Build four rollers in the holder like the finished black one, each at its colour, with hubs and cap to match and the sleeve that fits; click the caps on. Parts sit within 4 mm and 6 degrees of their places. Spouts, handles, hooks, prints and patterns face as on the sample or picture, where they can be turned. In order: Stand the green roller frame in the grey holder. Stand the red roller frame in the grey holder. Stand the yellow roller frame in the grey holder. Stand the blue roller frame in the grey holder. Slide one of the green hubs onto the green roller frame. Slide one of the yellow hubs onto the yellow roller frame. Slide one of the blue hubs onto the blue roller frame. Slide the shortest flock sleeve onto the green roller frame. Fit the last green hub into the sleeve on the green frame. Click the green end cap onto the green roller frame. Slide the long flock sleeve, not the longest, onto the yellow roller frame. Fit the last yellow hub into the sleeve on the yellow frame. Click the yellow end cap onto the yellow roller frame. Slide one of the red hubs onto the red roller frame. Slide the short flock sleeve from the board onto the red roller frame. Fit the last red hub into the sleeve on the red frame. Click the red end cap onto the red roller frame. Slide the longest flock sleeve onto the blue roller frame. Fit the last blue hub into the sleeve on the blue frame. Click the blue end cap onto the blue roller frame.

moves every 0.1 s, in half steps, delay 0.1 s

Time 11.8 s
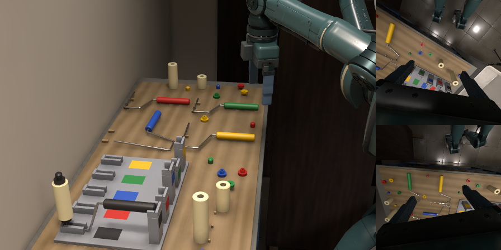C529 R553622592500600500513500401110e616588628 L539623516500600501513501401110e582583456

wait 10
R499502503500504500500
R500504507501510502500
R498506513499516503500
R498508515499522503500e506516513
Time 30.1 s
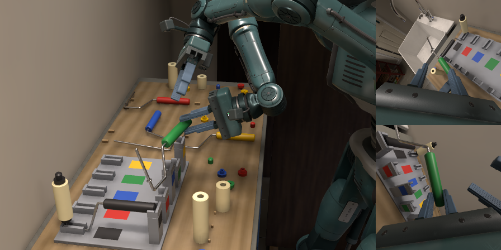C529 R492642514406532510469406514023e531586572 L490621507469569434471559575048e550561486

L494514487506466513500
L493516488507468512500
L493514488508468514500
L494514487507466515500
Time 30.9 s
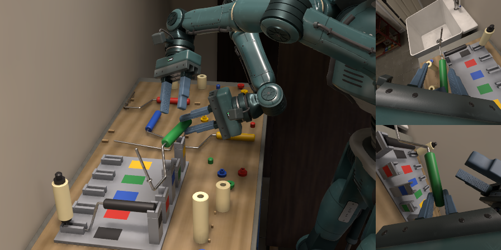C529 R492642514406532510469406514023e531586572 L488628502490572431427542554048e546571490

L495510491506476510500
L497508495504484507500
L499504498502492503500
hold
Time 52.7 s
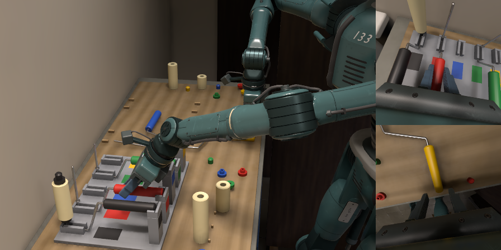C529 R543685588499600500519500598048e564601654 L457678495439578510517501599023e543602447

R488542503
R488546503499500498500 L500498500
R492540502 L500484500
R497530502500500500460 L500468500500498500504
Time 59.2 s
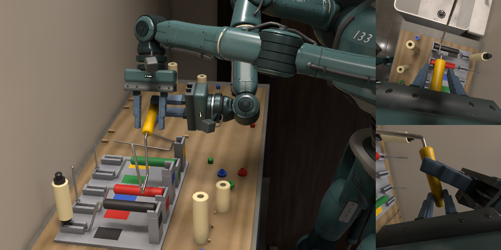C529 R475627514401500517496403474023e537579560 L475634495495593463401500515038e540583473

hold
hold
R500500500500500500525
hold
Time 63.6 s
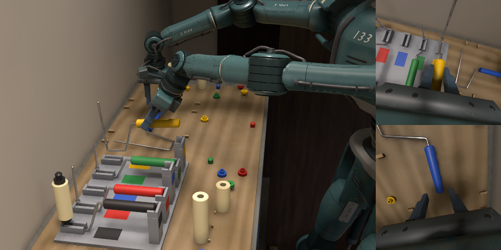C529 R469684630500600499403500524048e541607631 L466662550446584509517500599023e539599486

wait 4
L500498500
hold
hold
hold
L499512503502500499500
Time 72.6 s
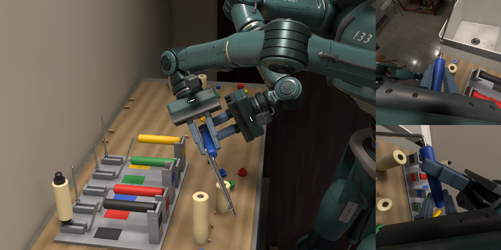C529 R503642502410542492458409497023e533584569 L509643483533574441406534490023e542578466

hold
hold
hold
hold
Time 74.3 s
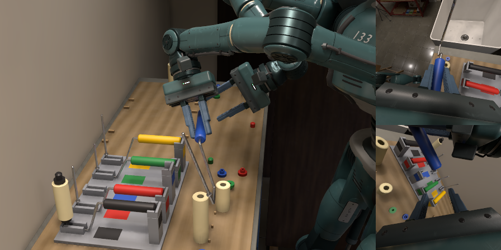C529 R510636525415552501450419531048e532579587 L503634485519577439406532512023e544573468

R484496573474524488500 L462490519508536505500
R484494573474524488500 L463492520508536505500
R484494573477524489500 L463492520508538505500
R486494572477524489500e524506586 L463494520508538505500
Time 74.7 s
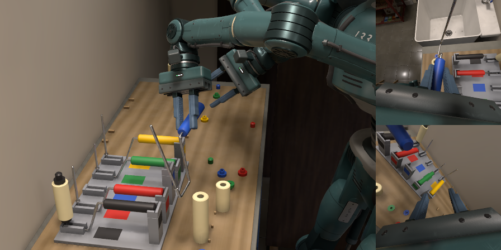C529 R506635541420560504451432554048e533581606 L495632490500581441412528538023e544571469

R484496570477522489500e531510584 L465496519508536505500
R484494570476522487500 L463500520508536505500
R486496572476524487500 L464504522507536503500
R486496572475524490500 L464508522507536503500
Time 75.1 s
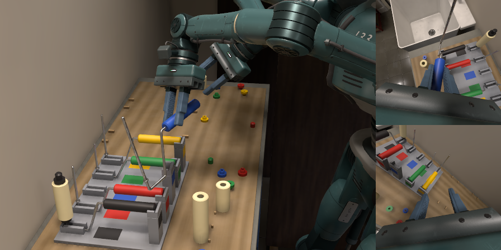C529 R503634556427568505456448573048e539584625 L487632494481583448425523563023e545570468

R484494570475522490500 L464510522509536504500
R484494570476522487500 L464512522509538504500
R484494570476524487500 L467516523508538505500
R484496570477524489500 L467522523508536505500
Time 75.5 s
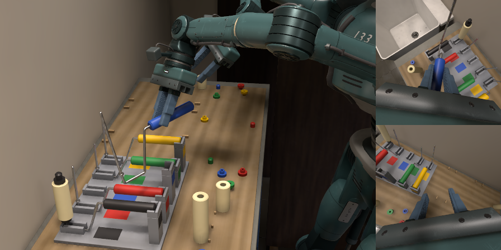C529 R500633572434575503466467588048e550588642 L479634499466585460445517582023e545571465

R484494570477524489500 L465524524508536505500
R484494570477522489500 L465526524508536505500
R485494568477522489500 L468528524508536505500
R486494565477522489500 L468530524507536503500e495520489
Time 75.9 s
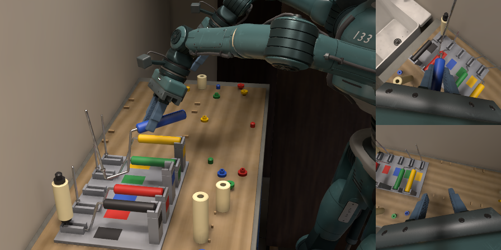C529 R497631587441581499481487597048e562592652 L472639504454586476469510594023e544575462

R489496551482516490500 L468532524508538502500e494524487
R493498535487512494500 L468530524509538504500e493528485
R496498516 L467530523508536505500
L470530523508534505500
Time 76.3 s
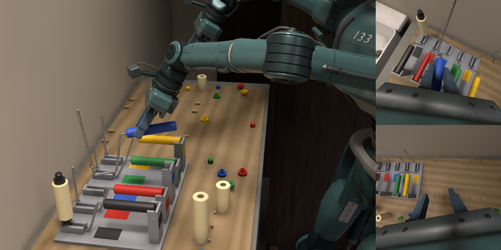C529 R495631597446584495491500600048e570595657 L464646509448585494496504600023e542580459

L475534520507530503500
L482538516505522504500
L489544509504512502500
L498542504503506501500
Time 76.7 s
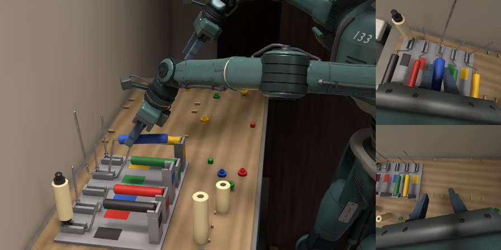C529 R495631597446584495491500600048e571595658 L459654513446584508516501599023e541588458

L501526502500502500500
L500508500
L500500500
hold
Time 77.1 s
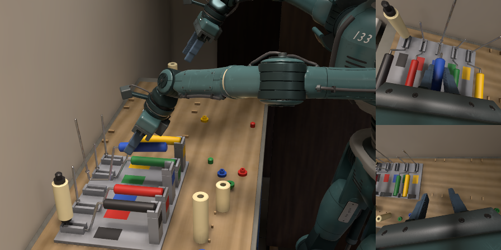C529 R495631597446584496491500600048e571595658 L459659513446584509517500599023e540591458

hold
hold
L500512500
L500522500502500499500
L503526501
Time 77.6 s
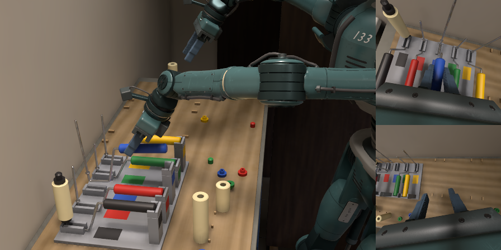C529 R495631597446584496491500600048e571595658 L459661513446584509517500599023e540592458

L500520500
L500518500
L500518500501500502500
L498518501500500504500
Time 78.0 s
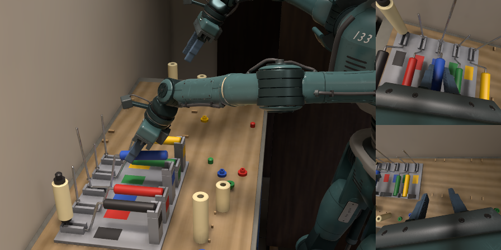C529 R495631597446584496491500600048e571595658 L459665513446584510517500599023e540595459

L498518501501500506500
L500516500501500506500
L502514499502500508500
L504512500502500508500
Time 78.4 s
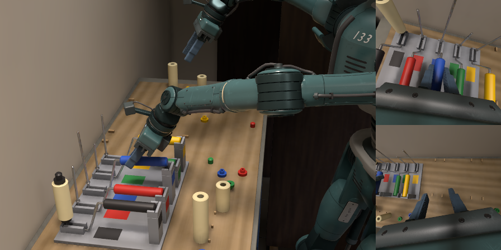C529 R495631597446584496491500600048e571595658 L459669513443581510517499599023e539597458

L506512499501500506500
L504510500500500504500e500498500
L502508499
L500504500
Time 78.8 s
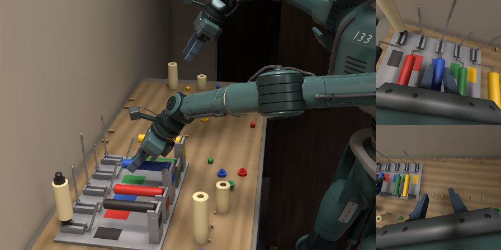C529 R495631597446584496491500600048e571595658 L460671513439579511517499599023e540597457

hold
hold
L500504500500502500521
hold
L500504500500500500500
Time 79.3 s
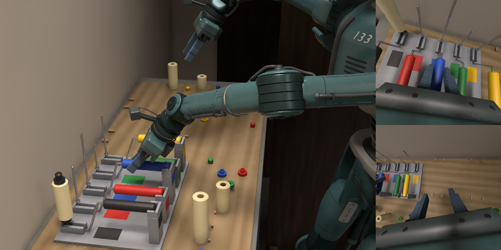C529 R495631597446584495491500600048e571595658 L460672513439579511518499598030e540597457

hold
hold
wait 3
L500488500
L500470500
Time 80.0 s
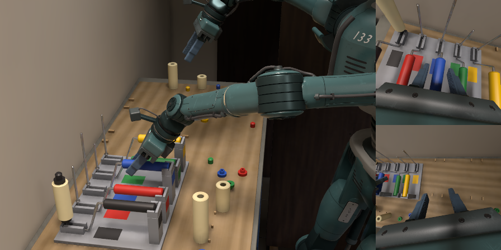C529 R495631597446584496491500600048e571595658 L460672513439579511517499599044e540597457

L500448500
L501430497
L511428487499498498500
L524440467499496498500
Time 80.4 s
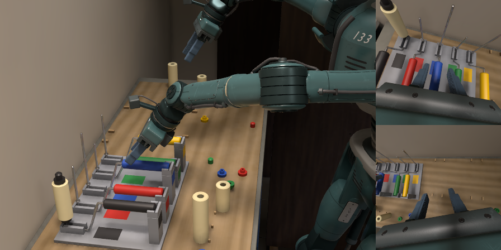C529 R495631597446584495491500600048e571595658 L460662513439578511517499598044e541592455

L539454445501494497500e528454446
R500500500 L553464425501492497500
L561470416500490496500
L563472412500490496500
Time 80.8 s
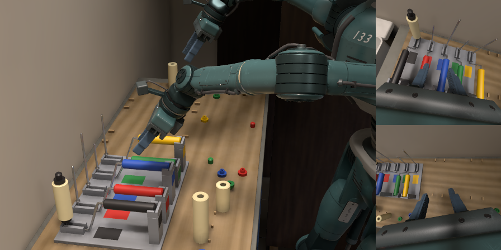C529 R495631597446584495491500600048e571595658 L468651502440579509513499599044e547582444

L563470412498490497500
L563470412498490497500e566476427
L563470412500490496500e572480430
L563472412500490496500e576490432
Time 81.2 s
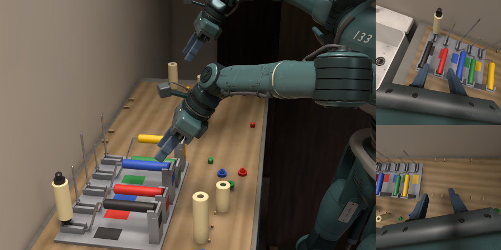C529 R495631597446584495491500600048e571595658 L482644484441581504506500600044e560577427

L563472412500490496500e580498435
L563470412499490494500
L563470415500490496500
L561472416500490496500e588538444
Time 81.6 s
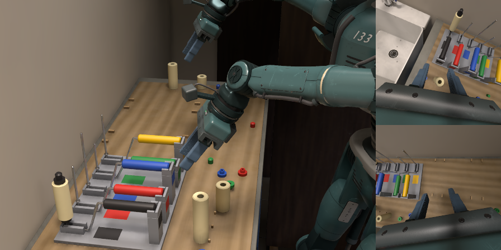C529 R495630597446584495491500600048e571595658 L495637465443582500499499600044e577576412

L553476425498492497500e576542456
L540482443498494497500
L523488465499496498500
L509496485
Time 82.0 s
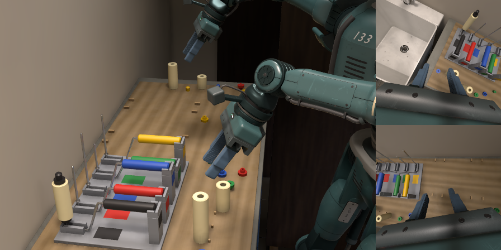C529 R495631597446584495491500600048e571595658 L507632450445583496493500600044e593584402

L502500496499498498500
hold
hold
B500500505
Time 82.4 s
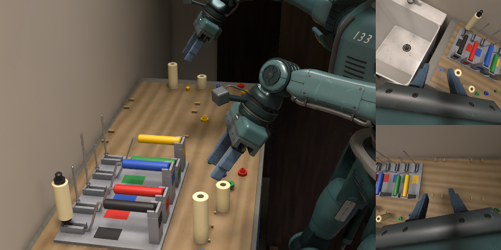C529 R495631597446584496491500600048e571595658 L508632448446584495492500600044e595584402

B500501518
B501502536
B502502551
B502502559
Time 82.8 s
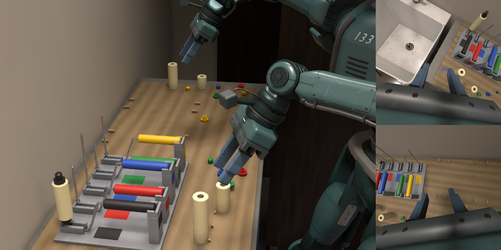C529 R492631590446584492486500599048e564595654 L513631442446584492486500599044e602584400

B501503560
B501503553
B501502541
B501501523
